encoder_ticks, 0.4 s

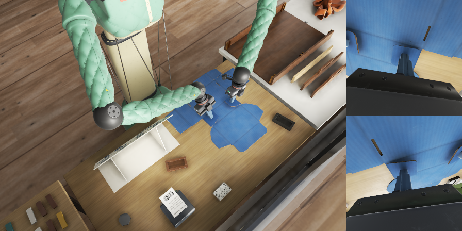R joints 68 19 -114 103 30 -60 104, 637 101 29, 41 19 -89, -11 98 15, 0. L joints 61 54 -101 106 65 -55 63, 626 265 27, 2 -16 -99, -8 98 -16, 0. Torso joints 901. Base. Camera 1163 -440 1333, -43 25 -87, 57 82 -5
2821,2268,745,3218,2391,1366,3233,0,2743,2666,903,3259,2792,1420,2765,0,901,0,0,2048

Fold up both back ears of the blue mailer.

2876,2303,726,3279,2437,1286,3215,0,2786,2713,891,3299,2779,1334,2766,0,902,0,0,2048
